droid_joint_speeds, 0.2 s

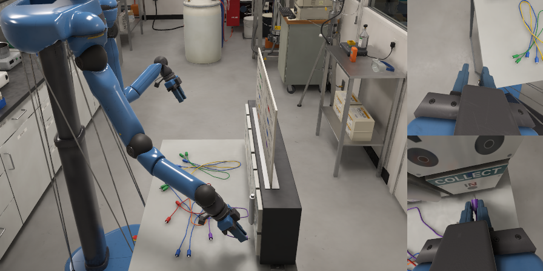R joints 43 28 52 25 -52 -46, 578 -579 76, 57 -8 -82, -13 -99 0, 14. L joints 39 -5 125 28 -104 -53, 412 354 223, 45 -21 -87, -43 -90 0, 28. Torso joints 831. Base. Camera 366 -1627 1094, 7 87 -49, 100 -9 -3

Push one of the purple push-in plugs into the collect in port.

[-0.03, 0.11, -0.14, -0.04, -0.02, 0.06, 1.00, 0.01, 0.00, 0.00, 0.01, 0.00, -0.01, 0.70, 0.000, 0.000, 0.000, 0.00]
